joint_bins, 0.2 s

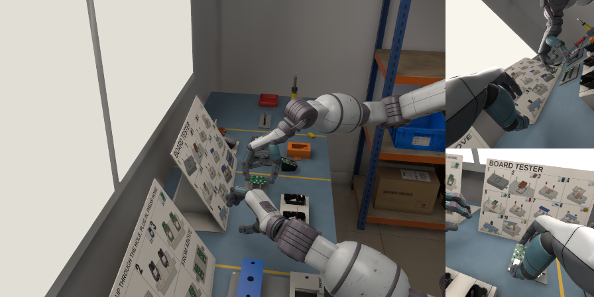R joints 63 38 -42 101 44 -60 50, 795 -113 874, 1 42 -91, 100 1 2, 37, tips 21 18 153, 22 97 154, 8 55 81. L joints 46 26 -17 95 77 -36 -56, 830 119 889, 59 -40 -70, -40 61 -68, 57, tips 21 -19 153, 30 -97 155, 5 -97 154. Torso joints 462. Base. Camera 709 1095 1660, 15 -86 -49, -99 -17 0

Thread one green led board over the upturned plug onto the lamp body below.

123 126 130 151 107 114 153 48 128 128 128 128 128 128 128 128 128 128 128 128 128 128 128 128 122 128 128 128 128 128 128 128 128 128 128 128 128 128
